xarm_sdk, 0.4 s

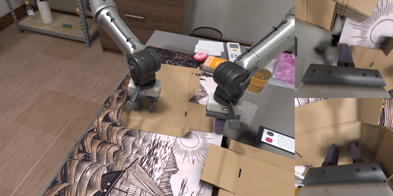R 622 -32 16, 0 0 -100, 9 -100 0, 36. L 641 214 18, 17 2 -99, 9 -100 0, 0. Base. Camera 1160 152 605, -68 -22 -70, -31 95 0
right.set_servo_cartesian([622.2, -32.2, 16.3, -180.0, 0.1, 5.1])
right.set_gripper_position(326)
left.set_servo_cartesian([640.6, 213.8, 18.0, -179.9, -9.9, 5.1])
left.set_gripper_position(0)
base.move(0.0, 0.0, 0.0)

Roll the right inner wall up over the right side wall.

right.set_servo_cartesian([620.0, -32.5, 8.5, -180.0, 0.3, 5.1])
left.set_servo_cartesian([639.7, 205.7, 16.1, -179.9, -9.9, 5.1])
